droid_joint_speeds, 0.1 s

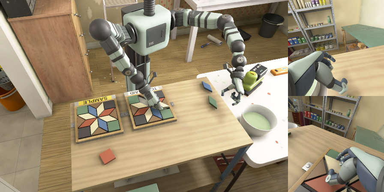R joints 144 35 -1 135 -9 31 -4, 465 -202 44, 18 52 -84, 94 -33 0, 21, tips 14 16 91, 14 62 92, 5 37 56, -8 35 49. L joints 101 29 74 70 30 -11 -29, 669 59 113, -5 -63 -77, -100 8 0, 40, tips 13 -3 97, 12 -76 99, 5 -37 62, -8 -34 55. Torso joints 791. Base. Camera 1001 -658 874, -57 37 -73, 55 83 -1

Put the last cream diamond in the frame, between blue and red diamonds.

[-0.01, -0.06, 0.03, -0.02, 0.04, -0.03, 0.02, 0.92, 0.000, 0.000, 0.000, 0.000, 0.000, 0.000, 0.000, 0.000, 0.000, 0.000, 0.000, 0.000, 0.00, 0.04, -0.01, -0.09, -0.02, 0.01, 0.05, 0.50, 0.000, 0.000, 0.000, 0.000, 0.000, 0.000, 0.000, 0.000, 0.000, 0.000, 0.000, 0.000, 0.000, 0.000, 0.000, 0.00]
